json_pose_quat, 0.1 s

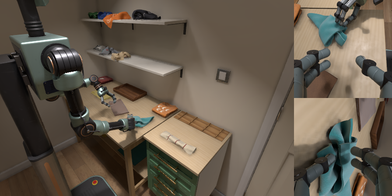R 483 -37 53, 50 67 -54, 33 43 84, 26, tips 0 -22 145, 12 21 147, -12 21 147. L 438 144 162, 20 -66 -73, -98 -14 -15, 44, tips 0 31 146, 12 -30 147, -12 -30 147. Base. Camera -109 -893 816, 59 65 -48, 73 -68 -3
{"right": {"position": [0.483, -0.037, 0.053], "rotation": [0.149, 0.278, 0.833, 0.454], "gripper": 0.026, "thumb": [0.000, -0.022, 0.145], "index": [0.012, 0.021, 0.147], "middle": [-0.012, 0.021, 0.147]}, "left": {"position": [0.438, 0.144, 0.162], "rotation": [0.186, 0.684, -0.629, 0.318], "gripper": 0.044, "thumb": [0.000, 0.031, 0.146], "index": [0.012, -0.030, 0.147], "middle": [-0.012, -0.030, 0.147]}, "base": [0.000, 0.000, 0.000]}

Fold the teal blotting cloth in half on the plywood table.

{"right": {"position": [0.490, -0.028, 0.051], "gripper": 0.021, "thumb": [0.000, -0.020, 0.145], "index": [0.012, 0.019, 0.147], "middle": [-0.012, 0.019, 0.147]}, "left": {"index": [0.012, -0.029, 0.147], "middle": [-0.012, -0.029, 0.147]}}
